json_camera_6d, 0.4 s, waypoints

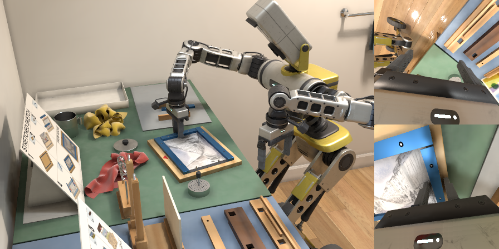R -35 32 1873, 4 88 46, -43 -40 81, 36. L 273 105 1464, 3 88 47, -76 32 -57, 110. Base. Camera 933, -3 -88 -47
{"right": {"position": [-0.035, 0.032, 1.873], "rotation": [-0.900, 0.235, -0.368, -0.435, -0.403, 0.805], "gripper": 0.036}, "left": {"position": [0.273, 0.105, 1.464], "rotation": [0.652, 0.339, -0.678, -0.758, 0.323, -0.567], "gripper": 0.110}, "base": [0.000, 0.000, 0.000]}

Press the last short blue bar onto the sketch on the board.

{"right": {"position": [-0.033, -0.008, 1.871], "rotation": [-0.909, 0.227, -0.350, -0.415, -0.409, 0.813], "gripper": 0.036}, "left": {"position": [0.274, 0.105, 1.464], "rotation": [0.652, 0.339, -0.678, -0.758, 0.322, -0.568], "gripper": 0.110}, "base": [0.000, 0.000, 0.000]}
